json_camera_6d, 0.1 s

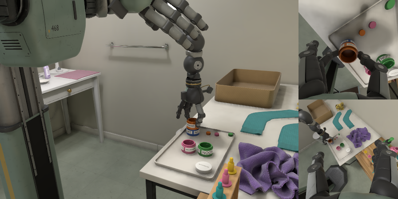R 47 -149 514, 65 47 60, 49 36 -80, 126, tips 0 -75 145, 23 74 147, 0 74 147, -23 74 147. L 179 87 994, 5 95 31, 42 26 -87, 44, tips 0 32 144, 23 -80 145, 0 -30 145, -23 -80 145. Camera 473, -4 -94 -33
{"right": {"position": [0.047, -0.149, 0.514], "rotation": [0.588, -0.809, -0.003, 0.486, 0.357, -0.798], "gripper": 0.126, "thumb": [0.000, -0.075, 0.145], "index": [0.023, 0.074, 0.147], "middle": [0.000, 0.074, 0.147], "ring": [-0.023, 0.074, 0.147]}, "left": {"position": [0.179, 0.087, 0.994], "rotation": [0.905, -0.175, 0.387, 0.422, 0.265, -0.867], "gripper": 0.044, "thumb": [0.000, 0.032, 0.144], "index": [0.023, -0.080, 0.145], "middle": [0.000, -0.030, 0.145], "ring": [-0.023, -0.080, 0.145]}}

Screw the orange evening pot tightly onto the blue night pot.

{"right": {"position": [0.047, -0.149, 0.514], "rotation": [0.588, -0.809, -0.003, 0.486, 0.356, -0.798], "gripper": 0.126, "thumb": [0.000, -0.075, 0.145], "index": [0.023, 0.074, 0.147], "middle": [0.000, 0.074, 0.147], "ring": [-0.023, 0.074, 0.147]}, "left": {"position": [0.178, 0.092, 0.997], "rotation": [0.998, -0.030, -0.056, -0.044, 0.319, -0.947], "gripper": 0.029, "thumb": [0.000, 0.006, 0.136], "index": [0.023, -0.080, 0.144], "middle": [0.000, 0.008, 0.130], "ring": [-0.023, -0.080, 0.144]}}
